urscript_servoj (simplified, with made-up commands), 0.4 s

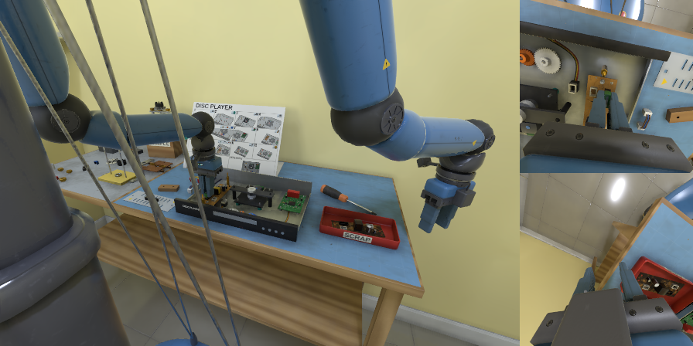R joints 45 19 65 0 -84 96, 405 -546 72, 0 0 -100, -62 78 0, 46. L joints -22 -3 87 0 -84 22, 385 93 43, 0 0 -100, 0 100 0, 11. Torso joints 836. Base. Camera -198 -301 436, 85 31 -43, 35 -94 1
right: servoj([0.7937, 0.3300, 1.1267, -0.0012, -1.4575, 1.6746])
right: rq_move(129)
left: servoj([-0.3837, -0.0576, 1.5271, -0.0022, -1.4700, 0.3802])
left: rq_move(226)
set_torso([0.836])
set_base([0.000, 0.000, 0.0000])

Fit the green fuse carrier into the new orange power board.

right: servoj([0.7941, 0.3292, 1.1283, -0.0009, -1.4583, 1.6742])
left: servoj([-0.3841, -0.0571, 1.5080, -0.0022, -1.4499, 0.3807])
left: rq_move(254)
set_base([0.000, 0.000, -0.0001])
